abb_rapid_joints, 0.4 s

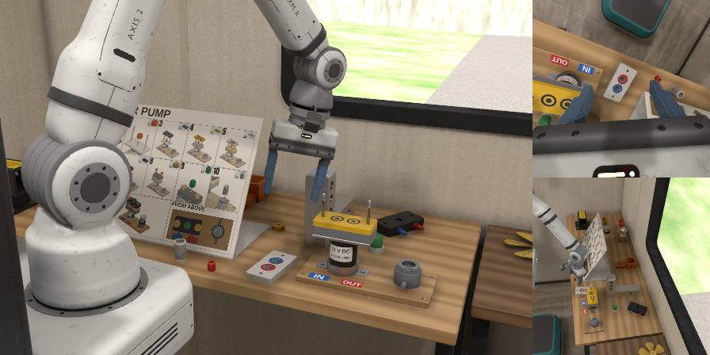R joints 26 19 121 7 50 -61, 422 -152 192, -12 16 -98, -49 85 20, 76. Torso joints 597. Base. Camera -508 -542 566, 85 40 -33, 43 -90 1
MoveAbsJ [25.7,19.0,121.5,6.8,49.8,-60.6], vmax, fine, tool0;
g_MoveTo 75.8;
Set_torso [596.6];
Set_base [0.0,0.0,0.0];

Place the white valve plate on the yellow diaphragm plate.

MoveAbsJ [17.5,27.0,127.8,2.9,29.4,-27.9], vmax, fine, tool0;
Set_base [-0.2,0.0,0.0];
